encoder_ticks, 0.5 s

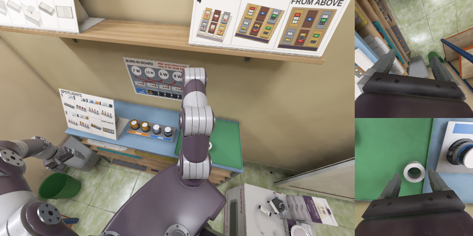R joints 42 32 36 96 -1 17 1, 323 -427 63, -1 0 -100, 67 74 0, 72. L joints 5 44 19 74 0 43 -5, 536 229 130, 0 0 -100, 0 100 0, 94. Torso joints 751. Base. Head -42 53. Camera -2 -51 819, 45 -41 -80, -67 -74 0
2528,2412,2455,3139,2042,2236,2055,72,2103,2549,2263,2895,2047,2533,1994,94,751,0,0,2048,1567,2648

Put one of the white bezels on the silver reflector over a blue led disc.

2530,2451,2466,3115,2063,2206,2033,51,2103,2549,2263,2896,2047,2533,1994,94,751,0,0,2048,1569,2648
